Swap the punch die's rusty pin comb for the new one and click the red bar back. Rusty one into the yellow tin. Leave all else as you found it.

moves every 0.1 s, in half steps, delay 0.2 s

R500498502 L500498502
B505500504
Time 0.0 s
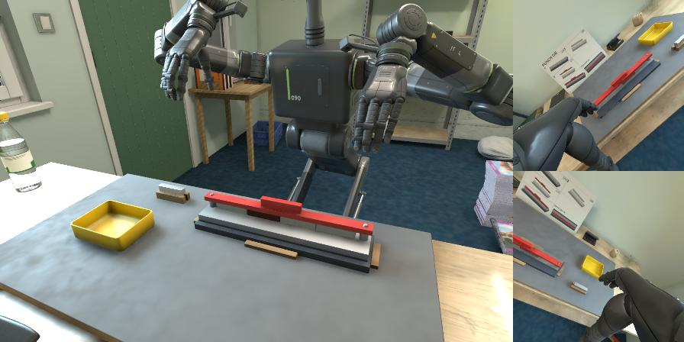C525 R461530436500600500448500415096t515488623i521606624m504606625r487607622l472604602e428511516 L554550399500600500552500585096t515512623i521394624m504394625r488393622l472396602e636539423

B516501515
B530503529
B539504537
B540504537
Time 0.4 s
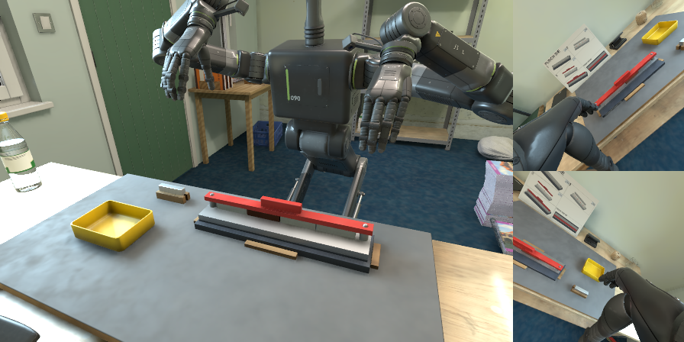C525 R462529431500600500450500413096t515488623i521606624m504606625r487607622l472604602e427511511 L556549396500600500550500587096t515512623i521394624m504394625r488393622l472396602e636539422

B533503530
B519502518
hold
hold
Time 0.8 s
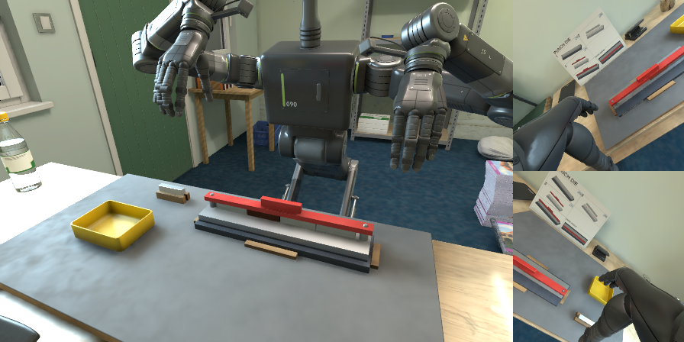C525 R466531405500600501459501409096t515488623i521606624m504606625r487607622l472604602e424511483 L563551380500600501541499591096t515512623i521394624m504394625r487393622l472396602e641540417

hold
hold
R495506491
hold
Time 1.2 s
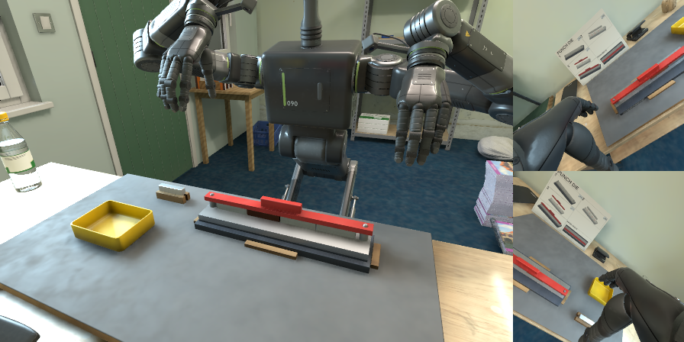C525 R467530407500600500460500409096t515488623i521606624m504606625r487607622l472604602e423510481 L564549383500600500540500591096t515512623i521394624m504394625r488393622l472396602e642539417

hold
hold
hold
hold
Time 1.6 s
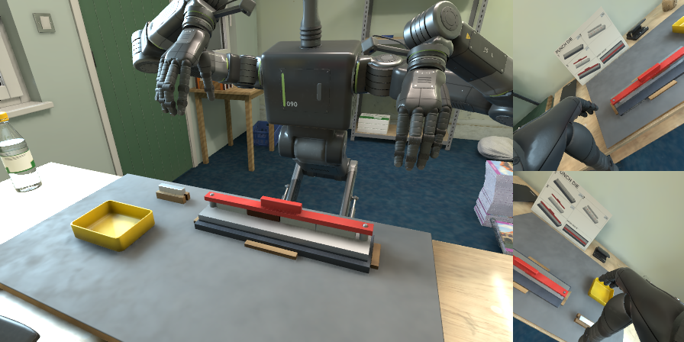C525 R467530406500600500460500409096t515488623i521606624m504606625r487607622l472604602e423511480 L564550381500600500540500591096t515512623i521394624m504394625r488393622l472396602e642539417

R492506501t500505501i500495501m500494500r500495500l500496502 L488500500t500495501i500505501m500506500r500506500l500504502
R481516503t500511501i500489501m500489500r500489500l500492504 L474500500t500489501i500511501m500511500r500511500l500508504
R465530506t500511501i500488501m500488500r500488500l500492504 L454500497t500489501i500512501m500512500r500512500l500508504
R448542508t500512500i500488500m500488500r500488500 L438502496t500488500i500512500m500512500r500512500
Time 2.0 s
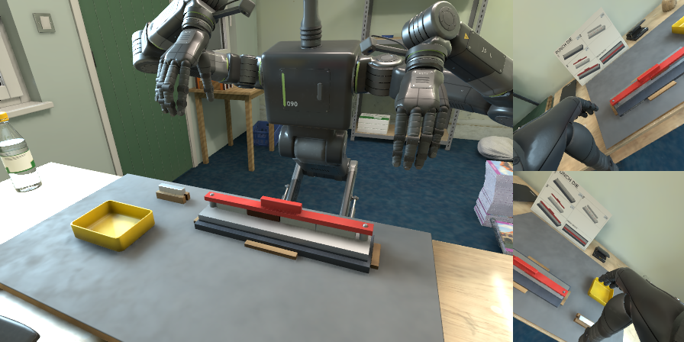C525 R466531406500600500459500409096t515491624i521602625m504603625r488604622l472602604e423511481 L562550381500600500540500591096t515509624i521398625m504397625r488397622l472398604e641540416

R436554506t500512500i500489500m500488500r500488500l501494503 L432504495t500488500i500511500m500512500r500512500l501506503
R432560507t500512500i500489500m500488500r500488500l501490503 L432504493t500488500i500511500m500512500r500512500l501510503
R438556506t500513500i500489500m500488500r500488500l500486502 L434504494t500487500i500511500m500512500r500512500l500514502
R444548505t500512500i500488500m500488500r500488500l500486501 L434504496t500489500i500512500m500512500r500512500l500514501
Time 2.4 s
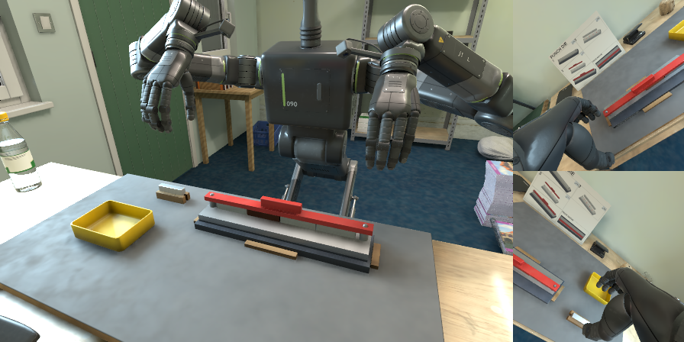C525 R454542407500600501460500409065t515506624i521586626m504587625r488588622l472594608e418517487 L549551380500600501540499591066t515494624i521414626m504413625r488412622l472406608e630541409

R461534506t500510500i500490500m500489500r500490500l500489500 L434504494t500490500i500512500m500512500r500512500l500511500
R477520504t500503500i500494500m500495500r500495500l500496500 L434504494t500491500i500505500m500507500r500507500l500511500
R491508503t500502500i500497500m500497500r500497500l500496500 L434504494t500492500i500506500m500505500r500505500l500505500
Rt500499500 L434504494t500497500m500504500r500503500l500504500
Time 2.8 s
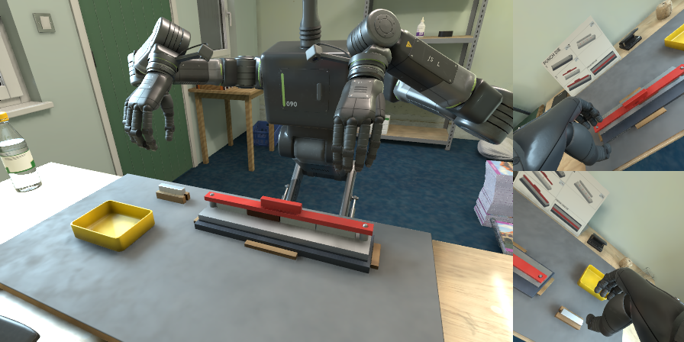C525 R443551408500600500460500409038t515520624i521573626m504573625r488574622l473577609e413524494 L535552378500600501540499592038t515481624i521428626m504428625r488427622l473423609e616542403

Rt500506499i500496499m500497499 L434504494t500501500i500502500m500501500l500502500
Rt500502500i500499500m500499500 L434506494t500494498i500505499m500503499e443494491
Rt500505500i500498500m500499500 L438514494t500498500i500501500m500501500
Rt500499500i500502500m500501500 L442524493t500495499i500503499
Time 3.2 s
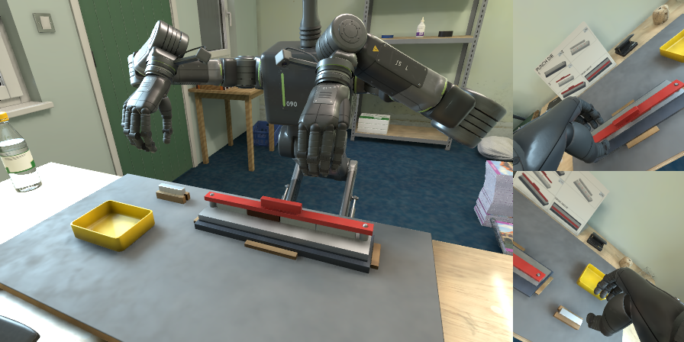C525 R443552408500600500460500409033t515522624i521570625m504571625r488572622l472574609e412525495 L520554376500600501540499591030t515476624i521431626m504431625r488431622l472429609e602542400

L452536494t501492499i500504499m500503500
L466546497t500501500i500499500m500499500
L482542499m500499500
L496530501t499506501
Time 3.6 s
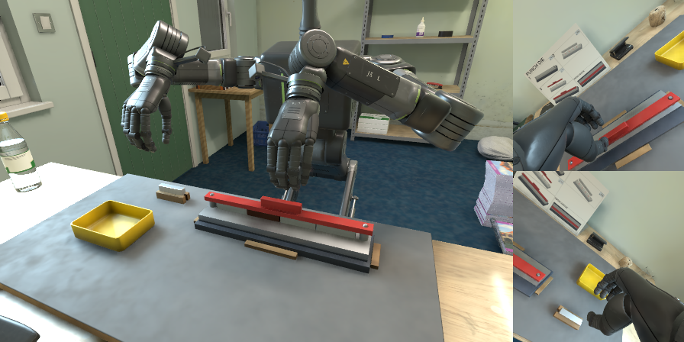C525 R443552408500600500460500409033t515522624i521571625m504571625r488572622l472574609e412525495 L508560374500600501540499592019t516469623i521436624m504434625r488431622l472430609e592543399

L502514502
Li500499500
hold
hold
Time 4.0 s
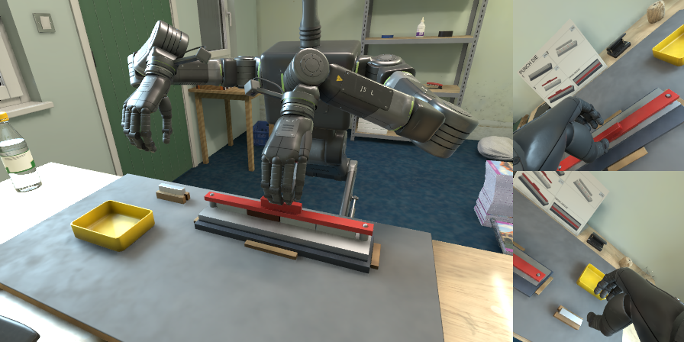C525 R443552408500600500460500409034t515522624i521571625m504571625r488572622l472574609e412525495 L506566374500600500540500591027t515474624i521433625m504432625r488431622l472430609e590547399

hold
hold
R504496503 L504496501
L504494503
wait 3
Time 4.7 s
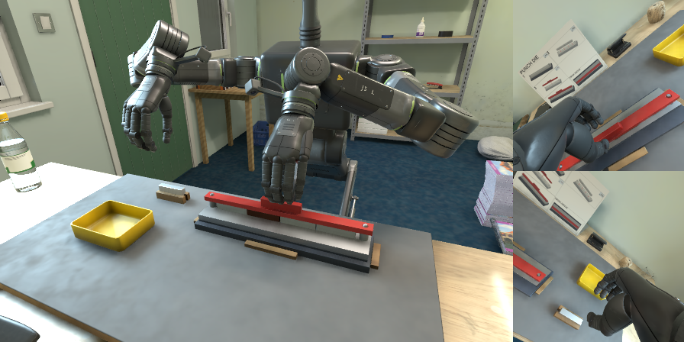C525 R443552408500600500459500409034t515522624i521571625m504571625r488572622l472574609e412525495 L507566374500600500540500592027t515474624i521432625m504432625r488431622l472430609e591547399

L502504500t500495500i500504500m500505500r500505500l500505500
L502512500
L502520500i500504500m500505500r500505500l500505500
L502524502t500496500i500504500m500505500r500505500l500506500
L502522502t500497500i500504500m500505500r500505500l500506500
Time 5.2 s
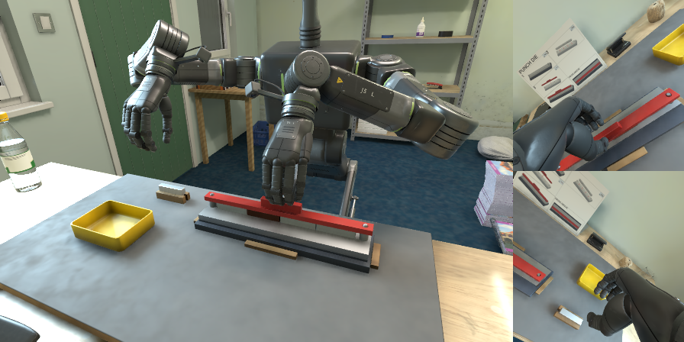C525 R443552408500600500460500409034t515522624i521571625m504571625r488572622l472574609e412525495 L507568374500600500540500591019t515470624i521436625m504436625r488436622l472434609e591547400

L502516500498500500500t500497500i500504500m500505500r500505500l500506500
L502508500t500496500i500505500m500503500r500505500l500506500
Lt500496500i500505500m500499500r500505500l500506500
Lt500501500i500505500m500499500r500501500l500505500
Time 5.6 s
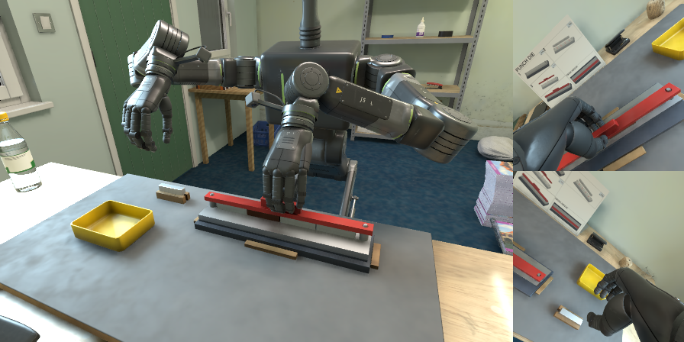C525 R443552408500600500460500409034t515522624i521571625m504571625r488572622l472574609e412525495 L507572374500600499540501591011t515467624i521440625m504441626r488441622l472441609e592550400

Lt501492498i500504499m500503499r500503499l501502500
Lt503476491i499512495m500508497r501505498
Lt505462480i499519490m500512494r501506497
Lt506459477i499522489m501512494r501507497
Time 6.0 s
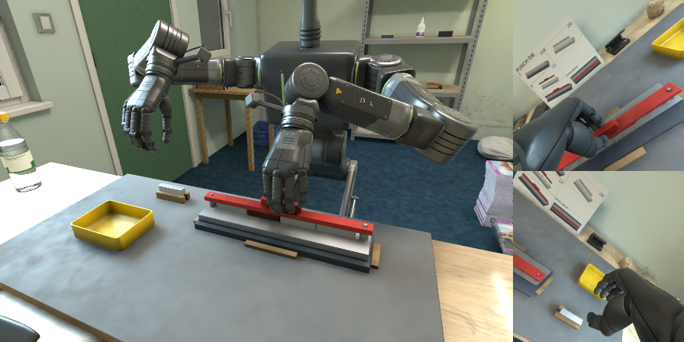C525 R443552408500600500460500409034t515522624i521571625m504571625r488572622l472574609e412525495 L507572374500600499540501591008t515466624i521443626m504442625r487442622l472446610e592550400

Li498523489m501513494l500501500
Lt505460477
hold
hold
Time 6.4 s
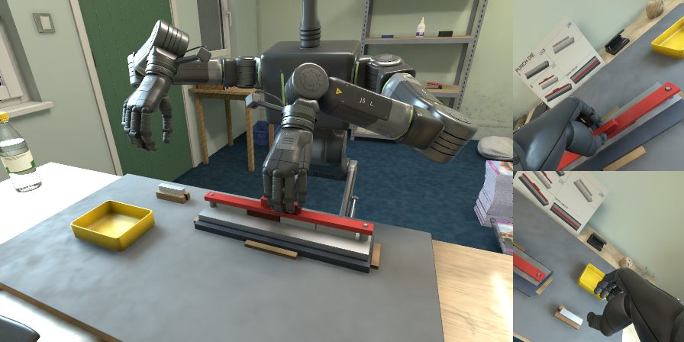C525 R443552408500600500460500409034t515522624i521571625m504571625r488572622l472574609e412525495 L507572374500600499541501591006t515463624i520443625m504443625r488443622l473446610e592550400

L502494502
L502488502
L502484502
L502476502
L502466502
L502464500e494476497
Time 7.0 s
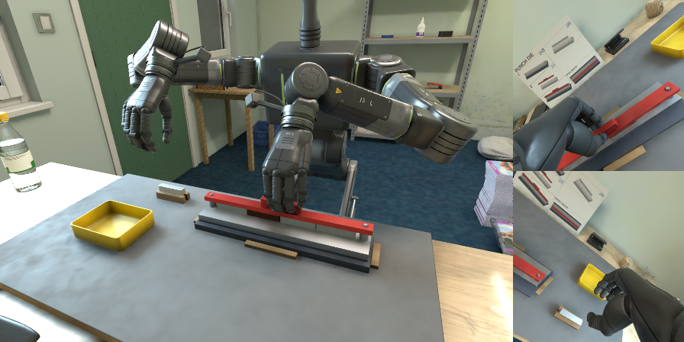C525 R443552407500600500460500409034t515522624i521571625m504571625r488572622l472574609e412525495 L507572374501600500541500591006t515463624i520443625m504442625r488442622l473447610e592550400

L504446499e493466495
R504498499 L511430496t504462478i500526487e495462495
R513500494 L535428485e517464495
R528500488 L561436471t501462478r500502499
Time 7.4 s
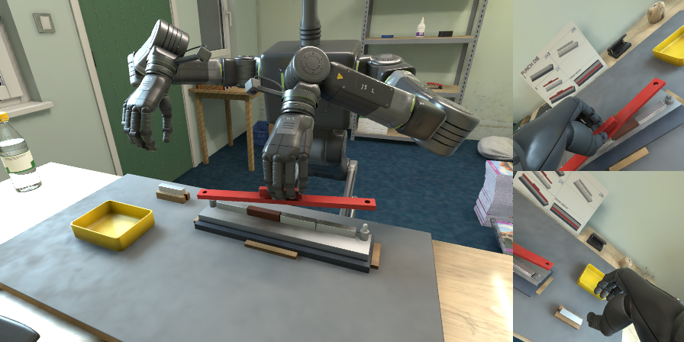C525 R443552408500600500459500409034t515522624i521571625m504571625r488572622l472574609e412525495 L507564374500600500540500591005t518462623i520441626m504444625r488446621l473447609e591545399

R555504474 L584460459
R577504462 L593482452
R593508452 L597496451t499463479r500501500
R597508451 L597496453
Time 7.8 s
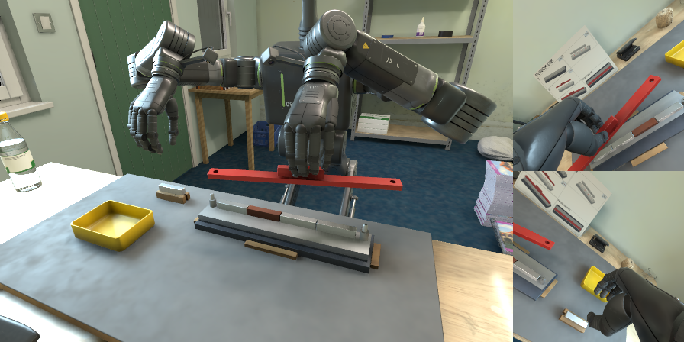C525 R449552405500600500459500409034t515522624i521571625m504571625r488572622l472574609e415525490 L518551368500600499540501592004t519462623i519441626m504444625r488447620l473447609e598539399

R599508451 L597496453
R597508453 L592496454t498463479
R597508451 L588496457e557496521
R597510451498498500500 L577496464e547494520
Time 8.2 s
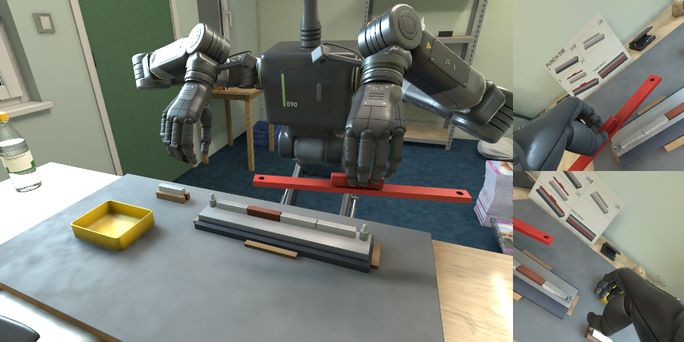C525 R469555394500600501459501409034t515522624i521571625m504571625r488572622l472574609e426523473 L539551357500600500540500591004t519462623i519441626m504444625r488447620l473447609e614540402

R595516452 L557496473e532496513
R588528457 L533498485t497463479i500527486
R566548466 L511496494
R544564479
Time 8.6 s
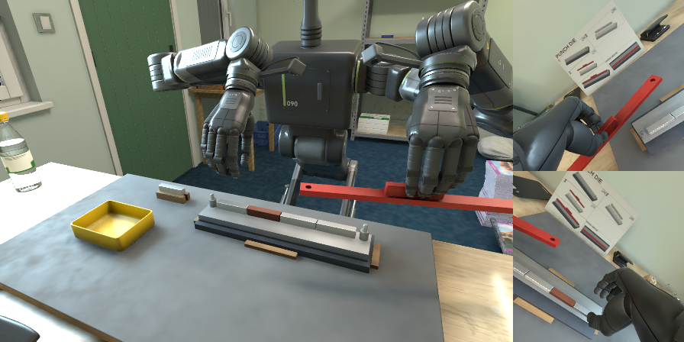C525 R490558383500600500460500408034t515522624i521571625m504571625r488572622l472574609e442523459 L555551349500600500540500591004t519462623i519441626m504444625r488447621l473447609e625540406

R520558491
R504536499 Lt496463479i498526487
R499516504 L499494504
hold
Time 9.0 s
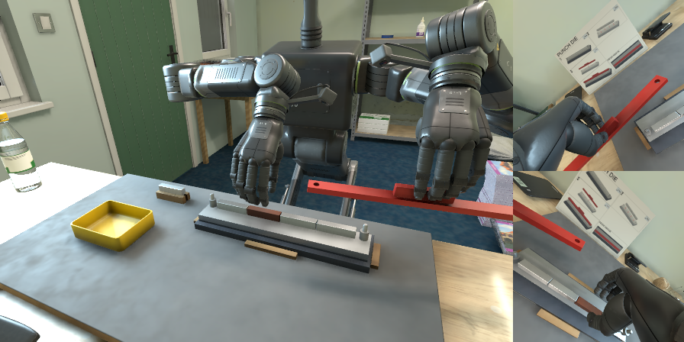C525 R501570377500600500460500408034t515522624i521571625m504571625r488572622l472574609e451528453 L557551348500600500540500591005t518462623i521442626m504444625r488446621l473447609e626540407

hold
hold
hold
hold
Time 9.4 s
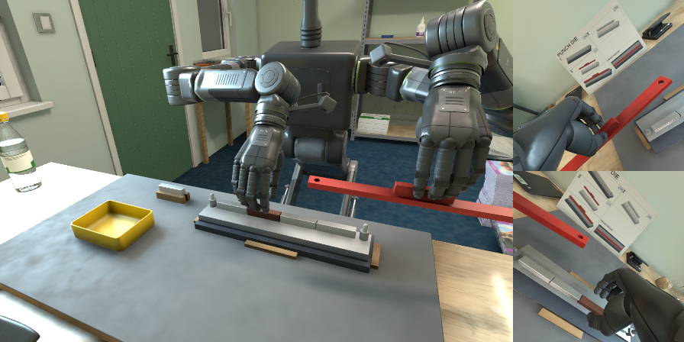C525 R501572377500600500460500408034t515522624i521571625m504571625r488572622l472574609e451529453 L557551348500600500540500592005t518463623i522442626m504443625r487445621l473447609e626540407

R497496504 L497496504t495463479r501504499
R495496503 L495496505
hold
Lm501513493r500506498
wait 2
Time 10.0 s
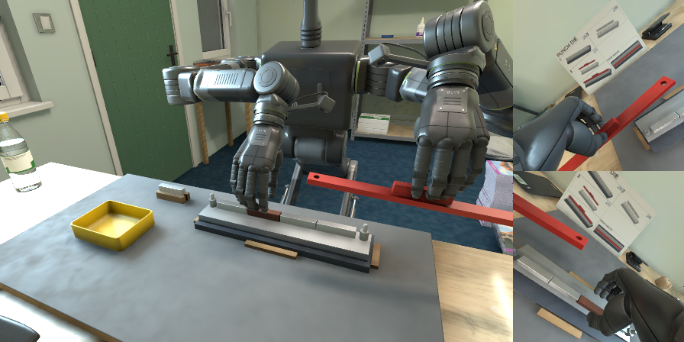C525 R501572377500600500460500408034t515522624i521571625m504571625r488572622l472574609e450529453 L557551348500600500540500591005t517463623i522442626m504443626r487444622l473447609e626540407

R500504502t500504500i500496500m500496500r500495500l500495500 Lt493469484i498521490m501511495
R500512502 Lt491476489i498517493m500509496r501505498
R500520502t500504500i500496500m500496500r500495500l500495500 Lt492482492i500515494m500507497r501504499
R498522502t500503500i500496500m500496500r500495500l500495500 Lt494485494i503514495m500506497r501503499
R498520502t500503500i500496500m500496500r500495500l500495500 Lt495486495i501511496r501503499
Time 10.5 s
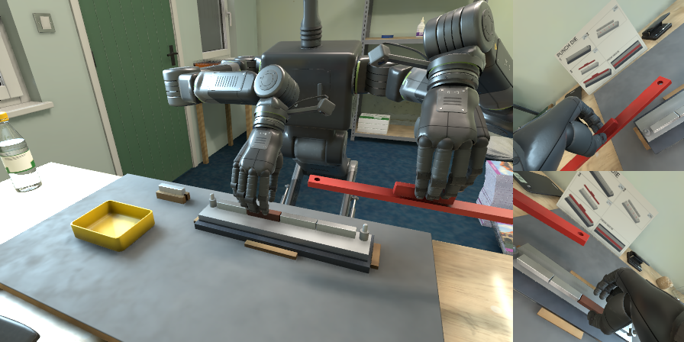C525 R501574377500600500460500408027t515525624i521568625m504568625r488568622l472570609e450530453 L557551348500600500540500592006t515463624i519442625m504443626r487444622l473447609e626540407

R497514504t500503500i500496500m500496500r500495500l500495500 Lt496486496i499508497m501505498
R499506504t500503500i500496500m500496500r500495500l500494500 Lt497487496i499506498
R500500502t500504500i500496500m500496500r500495500l500494500 Lt498487496i499505498m500504498
Ri500496500m500496500r500495500l500494500 Lt498488496r500503499
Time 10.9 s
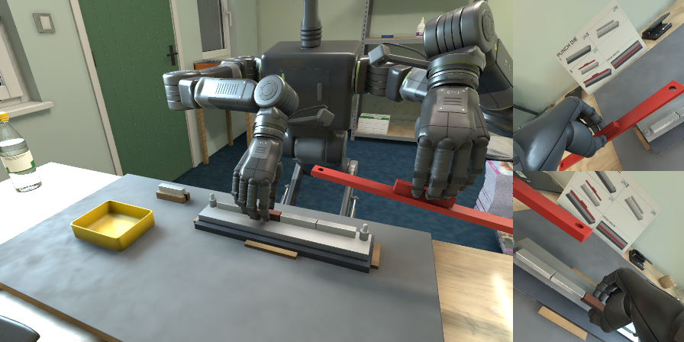C525 R501578377500600500460500408020t515528624i521563625m504563625r488562622l472564609e450532453 L557551348500600500540500592007t513466625i521444625m504443626r487443623l473447609e626540407

Rt500504500i500496500m500496500r500494500l500494500
Rt500504500i500496500m500496500r500499500l500494500 Lt499489496
Rt500499500i500495500m500495500r500500499
Rt500503499i500499499m500500499r500497499l501500500 Li500505498
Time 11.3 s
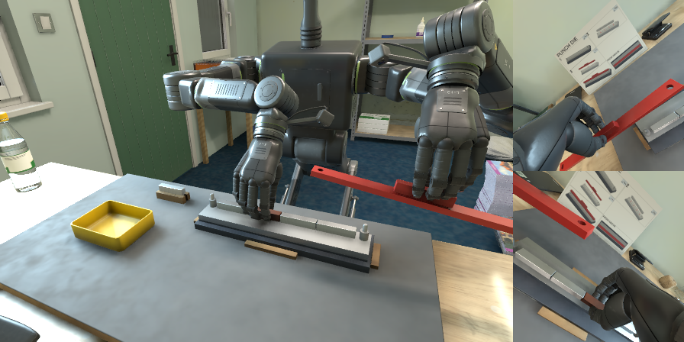C525 R501578376500600500460500408012t515532624i521559625m504559625r487558623l472556609e450532453 L557551348500600500540500592008t513466625i521444625m504443625r487444622l473447609e626540407

Rt500508498i500497499m500500499r500497499 Lt499489497m501503499
Rt501511497i500497498m500499499r500498499
Rm500498499r501497499
R499496504500502500500t501510497i499494498m500496499 Lt500489497
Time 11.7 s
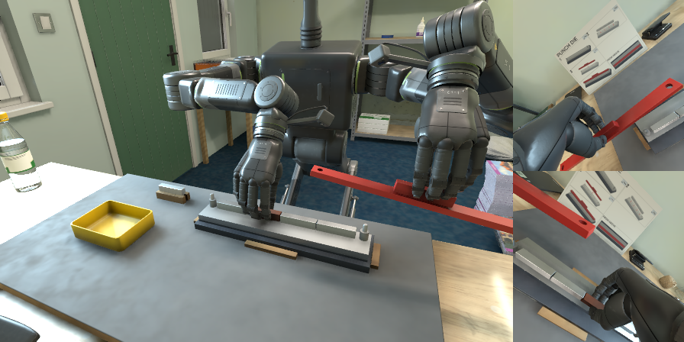C525 R501578376500600500460500408011t515533624i521558625m504559625r487557622l473555609e450532453 L557551348500600500540500592008t513466624i521444625m504443626r487444622l473447609e626540407

R499488504r501497499l500499500
R499478504
R499468504
R497460504
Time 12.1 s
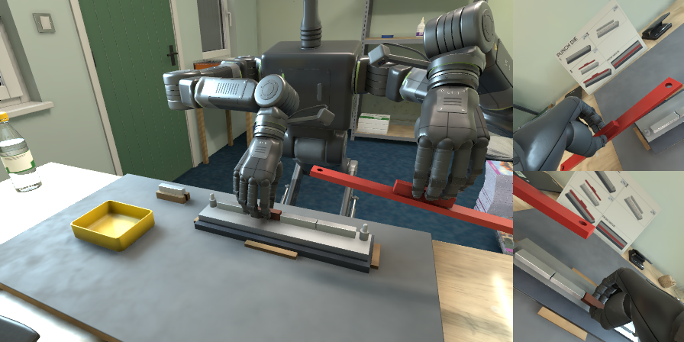C525 R501577377500600500460500408010t515533624i521558625m504558625r488558622l473555610e451532453 L557551348500600500540500592008t514466625i521443625m505443626r487444622l473447609e626540407

R488444502
R471434502
R441448505
R412472506
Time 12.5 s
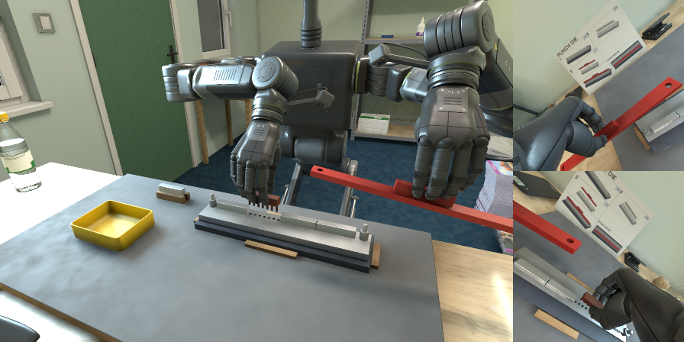C525 R499568377500600500460500408009t516533624i520558625m504558625r488556622l473554609e450528453 L557551348500600500540500592008t514466625i521443625m505443626r487444622l473447609e626540407

R398490506t500509497i500494498r499500500 Lt501489496
R396494504
R398496504
R398496506
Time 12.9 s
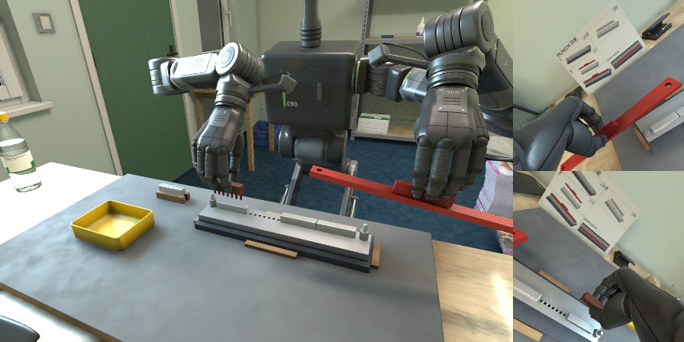C525 R480563377500600500460500409009t516533624i520558625m504558625r487557622l473554609e440525459 L556551348500600500540500591008t514466624i521443625m505443626r487444622l473447609e626540407

R400498506
R398498506
R398498506
R396496506
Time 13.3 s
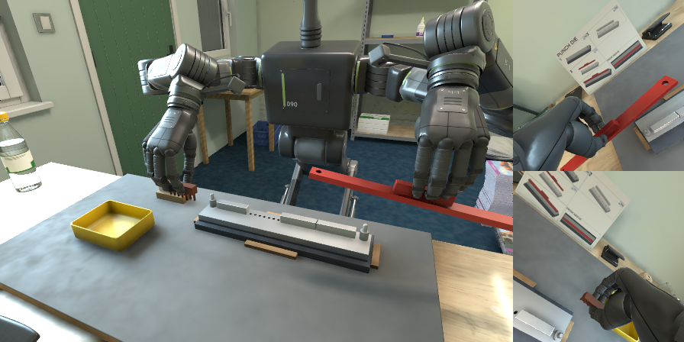C525 R458563378500600500460500408009t516533624i521558625m504558625r487557622l473554609e430526468 L557551348500600500540500592008t515466624i521443625m505443626r487445622l473447609e626540407

R400496506t499509498r501499500
R400498504
R412510504
R428522505
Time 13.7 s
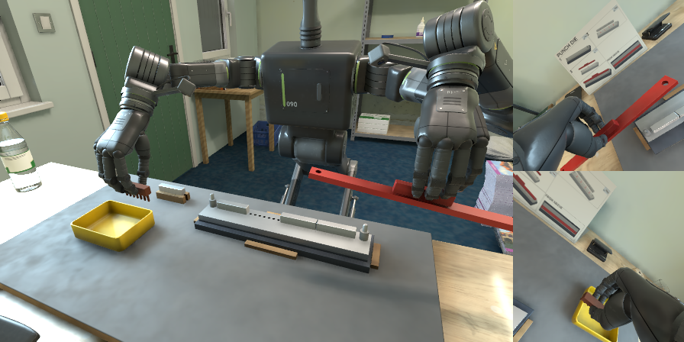C525 R436563378500600500460500408010t516533624i521558625m504558625r487557622l473554609e424527475 L557551348500600500540500592008t515466624i521443625m505443626r487445622l473447609e626540407

R457528505
R483524503
R498512502
hold
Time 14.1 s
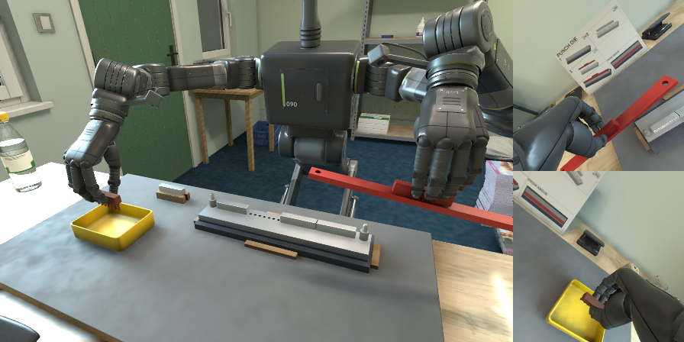C525 R423568379500600500460500408010t515533624i521558625m504558625r488557622l473554609e421530479 L556551348500600500540500592008t515466624i521443625m505443626r487445622l473447609e626540407

Lt501490497m499503498r501503499
hold
hold
hold
